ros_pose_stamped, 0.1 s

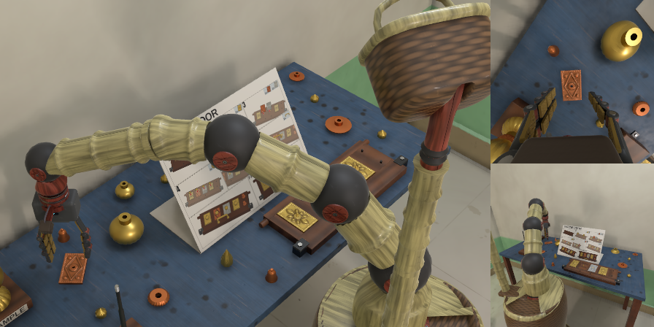R 733 250 79, -2 0 -100, -86 -51 2, 72. Base. Camera -198 1003 1422, 38 -62 -69, -85 -52 1
pose: {position: {x: 0.7333, y: 0.2499, z: 0.0786}, orientation: {x: 0.869, y: -0.495, z: -0.009, w: 0.004}}
gripper: {position: 0.0720}
base: {forward: 0.0000, left: 0.0000, turn_left: 0.000}

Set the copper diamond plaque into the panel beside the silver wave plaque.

pose: {position: {x: 0.7337, y: 0.2507, z: 0.0717}, orientation: {x: 0.870, y: -0.493, z: -0.009, w: 0.002}}
base: {forward: 0.0001, left: 0.0000, turn_left: 0.000}
